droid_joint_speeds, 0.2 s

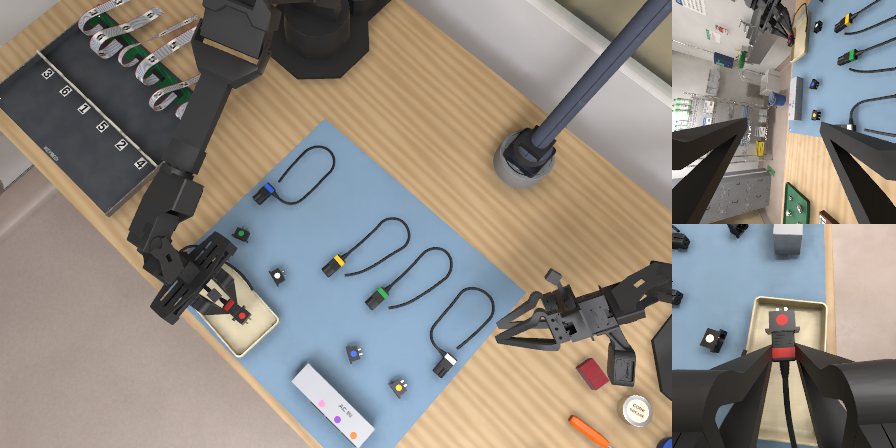R joints 19 41 64 30 69 93, 558 -197 910, -3 49 -87, 99 10 3, 19. L joints 69 -11 133 88 -36 35, 314 144 1041, 80 -43 -41, -47 -2 -88, 66. Camera 521 10 1817, -20 -18 -96, -69 73 0

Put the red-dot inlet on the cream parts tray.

[0.00, 0.05, -0.01, 0.00, 0.00, 0.00, 0.87, 0.00, 0.00, 0.00, 0.00, 0.00, 0.00, 0.00]
